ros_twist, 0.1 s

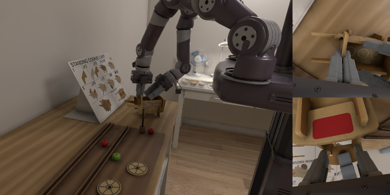R 450 -82 106, 58 51 -63, -65 76 2, 53. L 486 -48 106, 9 -7 -99, -78 -62 -2, 6. Base. Camera 114 819 432, 34 -88 -33, -92 -38 7

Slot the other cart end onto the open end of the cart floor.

right_twist: {linear: {x: 0.000, y: 0.000, z: 0.000}, angular: {x: 0.00, y: 0.00, z: 0.00}}
right_gripper: {position: 0.053}
left_twist: {linear: {x: 0.001, y: 0.004, z: -0.001}, angular: {x: 0.01, y: 0.01, z: 0.13}}
left_gripper: {position: 0.005}
cmd_vel: {linear: {x: 0.000, y: 0.000}, angular: {z: 0.00}}
